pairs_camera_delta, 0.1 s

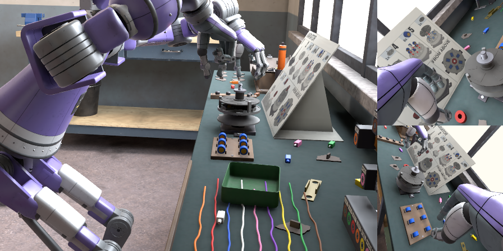R 59 -124 1077, -2 96 28, 81 -15 56, 10, tips 15 29 125, 16 64 125, 6 44 75, -10 40 66. L 185 -160 1454, -2 96 28, -83 -18 53, 46, tips 15 -16 124, 24 -77 125, 6 -77 125, -10 -40 66. Base. Camera 400, 2 -96 -29

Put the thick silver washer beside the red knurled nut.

R: position x=+0 y=+1 z=+0 grip=+1 thumb thumb_x=+0 thumb_y=+1 thumb_z=-1 index index_x=+0 index_y=+1 index_z=+0 middle middle_x=+0 middle_y=-1 middle_z=-1 ring ring_x=+0 ring_y=+0 ring_z=+1 | L: position x=-12 y=-10 z=-48 rotation rx=+0.1 ry=+0.0 rz=+0.1 thumb thumb_x=+0 thumb_y=+0 thumb_z=+0 index index_x=+0 index_y=+0 index_z=+0 middle middle_x=+0 middle_y=+0 middle_z=+0 ring ring_x=+0 ring_y=+0 ring_z=+0 | base forward=+0 left=+0 turn_left=+0.0
